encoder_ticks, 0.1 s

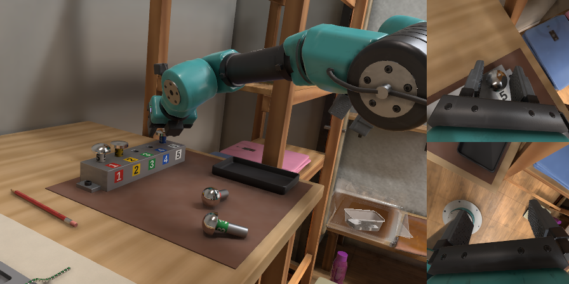R joints -7 17 130 -48 19 -169, 547 -237 153, 37 13 -92, 58 -81 11, 94. L joints -21 78 33 2 29 153, 931 -107 77, 60 -49 -63, -63 -77 -1, 45. Camera 457 582 281, 43 -87 -26, -88 -47 11
1966,2240,3526,1503,2261,120,94,1813,2937,2422,2066,2375,3788,45

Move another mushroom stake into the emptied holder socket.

1966,2240,3526,1503,2261,120,94,1813,2937,2422,2066,2375,3788,5
